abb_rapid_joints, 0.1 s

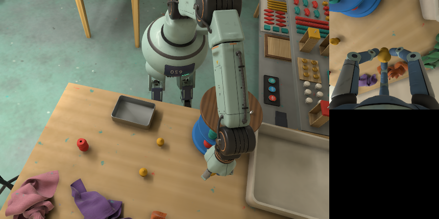R joints -1 43 72 -1 58 -3, 603 13 166, -1 -1 -100, 100 8 -1, 27, tips 0 -21 146, 19 11 146, -18 11 146. Torso joints 291. Base. Camera 828 -226 962, -51 12 -85, 13 99 6
MoveAbsJ [-1.3,43.4,71.8,-0.6,58.3,-3.1], vmax, fine, tool0;
g_MoveTo 26.7;
Set_thumb [0.0,-21.2,146.4];
Set_index [19.2,10.6,145.9];
Set_middle [-18.0,10.8,145.9];
Set_torso [290.7];
Set_base [0.0,0.0,0.0];

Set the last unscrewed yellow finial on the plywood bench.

MoveAbsJ [-1.0,48.8,70.5,-0.5,53.7,0.6], vmax, fine, tool0;
g_MoveTo 12.2;
Set_thumb [0.0,-12.5,142.7];
Set_index [9.2,3.8,141.0];
Set_middle [-8.3,5.0,141.1];
